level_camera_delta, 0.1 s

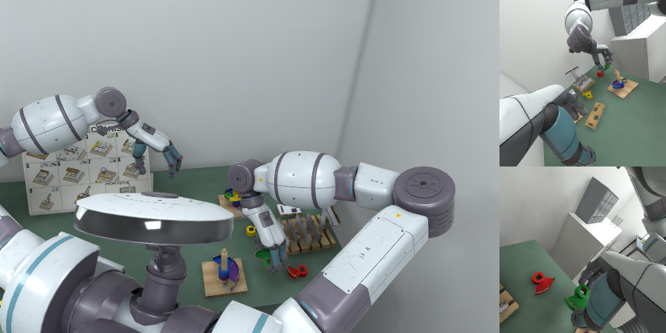R 91 862 724, -2 100 3, 49 3 -87, 55, tips 22 19 153, 34 95 154, 9 94 155. L -257 746 956, 0 100 -1, -100 0 4, 71, tips 21 -12 154, 34 -104 155, 9 -104 154. Base. Camera 979, 3 60 80, 100 -5 0

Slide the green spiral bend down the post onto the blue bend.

R474455500500472500485t501512499i499494499m500494499 L500500500t500500500i500500500m500499500 B500500500
